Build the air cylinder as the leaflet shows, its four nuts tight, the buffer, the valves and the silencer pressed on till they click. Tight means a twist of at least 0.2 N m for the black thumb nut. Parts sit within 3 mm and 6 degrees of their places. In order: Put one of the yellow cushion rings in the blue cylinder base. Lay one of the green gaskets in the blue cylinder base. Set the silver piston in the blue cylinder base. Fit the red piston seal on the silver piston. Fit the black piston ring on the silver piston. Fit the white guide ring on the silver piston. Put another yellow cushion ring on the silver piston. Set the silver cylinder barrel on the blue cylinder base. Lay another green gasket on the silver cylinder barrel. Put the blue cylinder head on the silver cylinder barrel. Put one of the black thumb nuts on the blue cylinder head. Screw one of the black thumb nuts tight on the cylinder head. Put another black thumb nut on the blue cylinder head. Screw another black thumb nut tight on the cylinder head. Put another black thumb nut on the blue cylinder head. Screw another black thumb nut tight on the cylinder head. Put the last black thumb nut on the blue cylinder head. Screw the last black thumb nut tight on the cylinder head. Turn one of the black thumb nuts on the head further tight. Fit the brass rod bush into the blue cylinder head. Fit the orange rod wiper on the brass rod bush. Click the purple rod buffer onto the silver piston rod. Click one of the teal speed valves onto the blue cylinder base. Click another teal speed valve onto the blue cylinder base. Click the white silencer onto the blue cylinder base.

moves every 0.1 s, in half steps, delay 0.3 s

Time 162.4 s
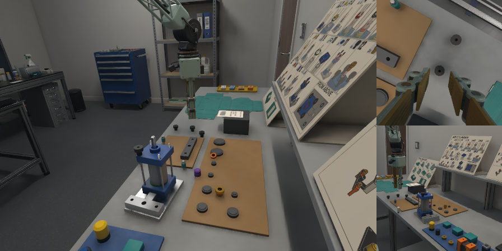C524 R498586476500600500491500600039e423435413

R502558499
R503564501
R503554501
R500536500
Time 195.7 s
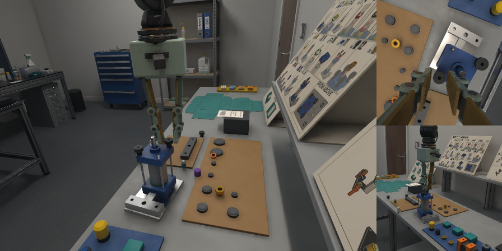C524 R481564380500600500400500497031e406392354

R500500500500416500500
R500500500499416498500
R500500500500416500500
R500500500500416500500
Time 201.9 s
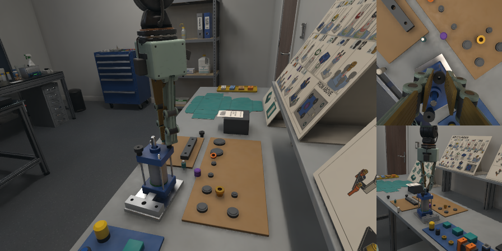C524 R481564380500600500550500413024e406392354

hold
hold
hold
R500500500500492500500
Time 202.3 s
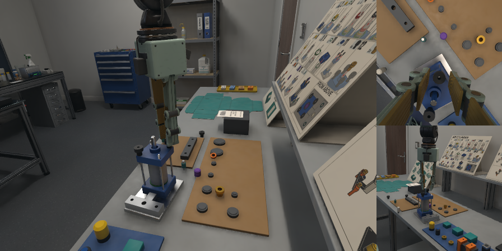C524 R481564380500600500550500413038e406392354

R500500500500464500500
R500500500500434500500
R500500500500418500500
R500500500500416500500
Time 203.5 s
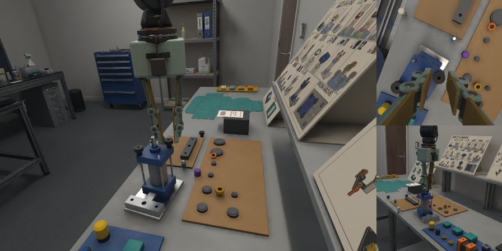C524 R481564380500600500600500503031e406392354

R500500500500418500500
R500500500500416500500
R500500500500416500500
R500500500500418500500
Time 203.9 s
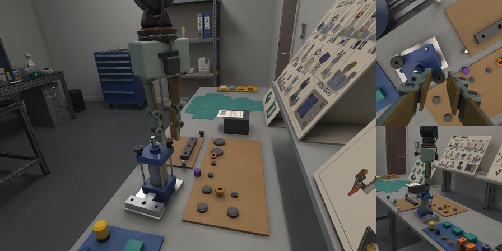C524 R481564380500600500576500565031e406392354

R500500500500418500500
R500500500500418500500
R500500500500418500500
R500500500500418500500
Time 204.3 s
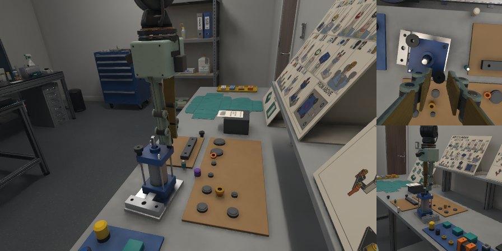C524 R481564380500600500526500597031e406392354

R500500500500418500500
R500500500500418500500
R499500498500418500500
R499500498500418500500
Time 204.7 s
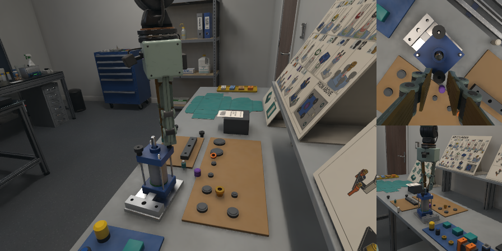C524 R481564380500600500467500594031e406392354

R500500500500418500500
R500500500500418500500
R500500500500418500500
R500500500500416500500
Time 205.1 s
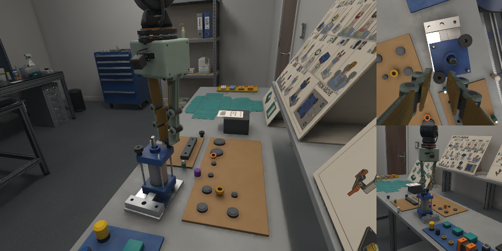C524 R481564380500600500419500559031e406392354

R500500500500416500500
R500500500500418500500
R500500500502418499500
R500500500502418499500
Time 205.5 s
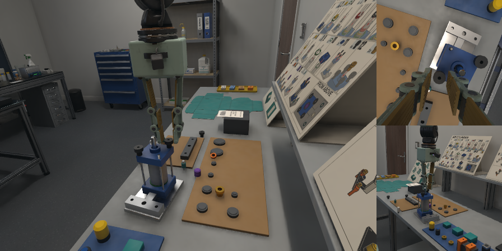C524 R481564380500600500400500503031e406392354

R500500500500418500500
R500500500499418498500
R500500500499418498500
R500500500500426500500
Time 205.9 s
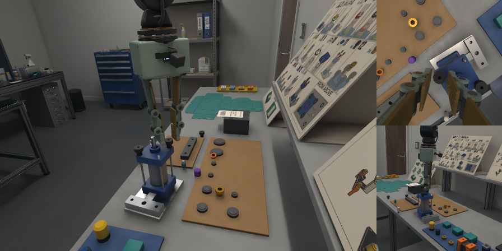C524 R481564380500600500416500445031e406392354

R501500502500454500500
hold
hold
R502500499500502500483
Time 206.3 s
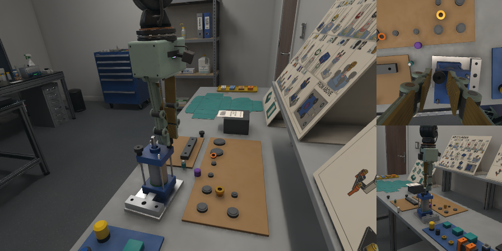C524 R481564380500600500455500411031e406392354

hold
R500500500500500500500
hold
hold
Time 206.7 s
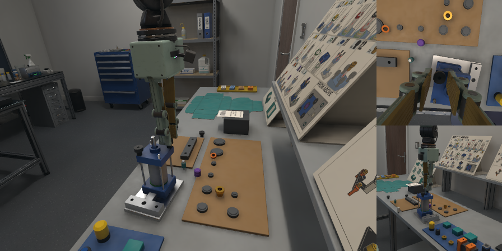C524 R481564380500600500467500406031e406392354

hold
R500500500500508500500
R500500500500538500500
R500502500500568500500
R500502500500582500500
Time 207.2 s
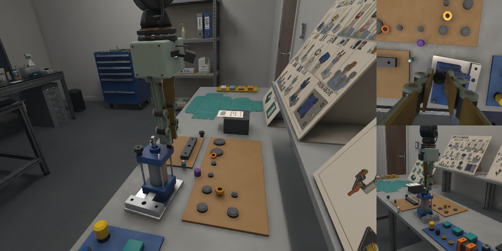C524 R481564380500600500467500406024e406392354

R500502500500584500500
R500502500500584500500
R501504502502584499500
R501504502502584499500
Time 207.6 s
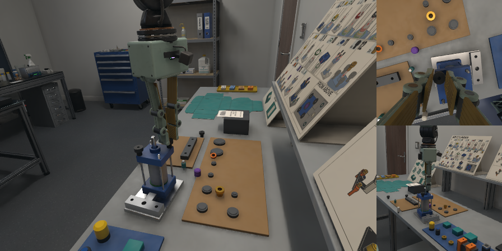C524 R481564380500600500432500427024e406392354

R501504502502584499500
R501504502500584500500
R501506502500582500500
R501506502500584500500
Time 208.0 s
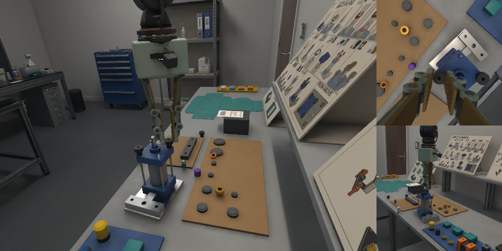C524 R481564380500600500404500472024e406392354

R501506502502584499500
R501506502502584499500
R501506502502584499500
R503506501500584500500
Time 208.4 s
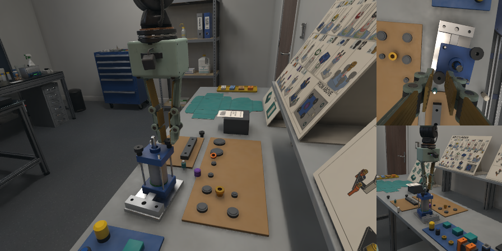C524 R481564380500600499408500539024e406392354

R503506501500584500500
R503506501500584500500
R503506501502584499500
R503506501502584499500
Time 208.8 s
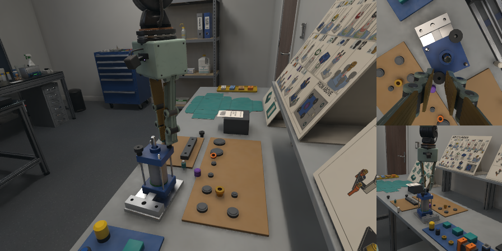C524 R481564380500600500447500585024e406392354

R503506501502584499500
R503506501500584500500
R502506499500584500500
R502506499500586500500
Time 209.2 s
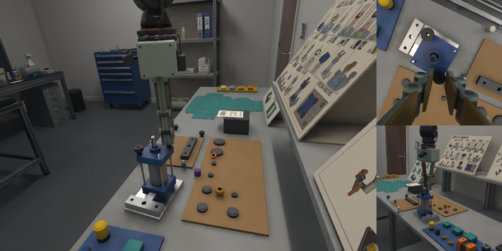C524 R481564380500600500505500600024e406392354

R502506499502586499500
R502506499500584500500
R502506499500584500500
R502506499499586498500
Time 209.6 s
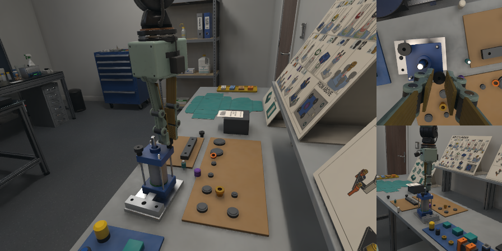C524 R481564380500600500556500583024e406392354

R502506499499586498500
R502506499500584500500
R502506499500584500500
R502506499502586499500
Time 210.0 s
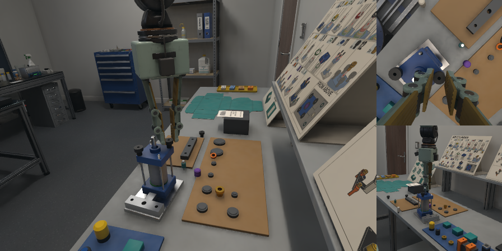C524 R481564380499600500593500536024e406392354

R499504498499586498500
R499504498500586500500
R500504500500586500500
R500504500500578500500
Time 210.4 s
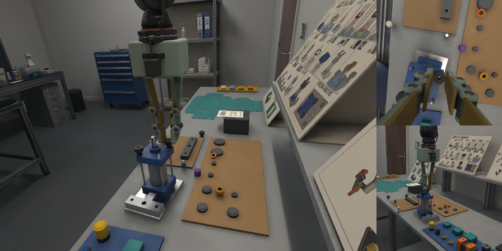C524 R481564380500600500595500468024e406392354

R500504500500548500500
hold
hold
R500502500500500500514
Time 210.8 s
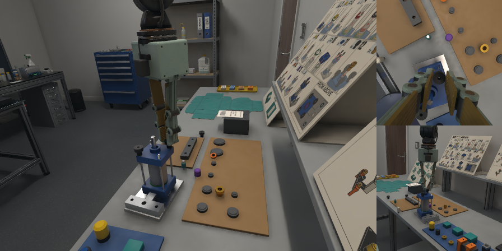C524 R481564380500600500560500420024e406392354

R500502500500500500507
hold
hold
hold
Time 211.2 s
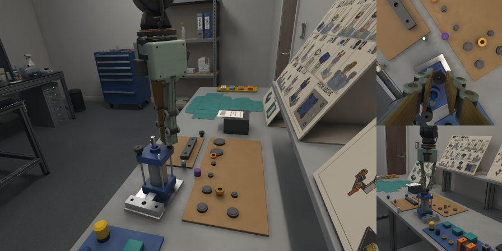C524 R481564380500600500554500416025e406392354

hold
hold
hold
hold
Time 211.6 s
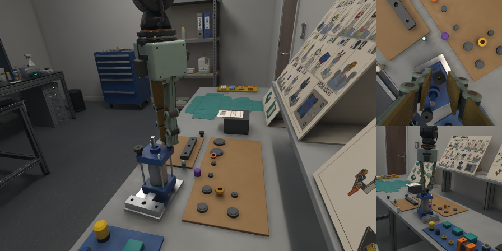C524 R481565380500600500554500416031e406392354

hold
R500502500
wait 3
R500500500500466500500
R500500500500430500500
R500500500500414500500
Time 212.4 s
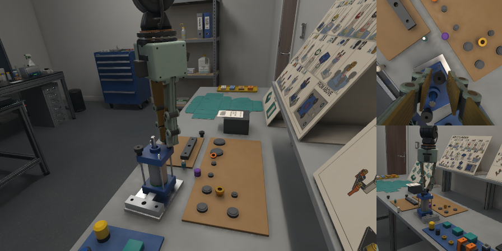C524 R481565380500600500554500416031e406392354

R500500500500414500500
R500498500500416500500
R500498500500414500500
R500498500500414500500
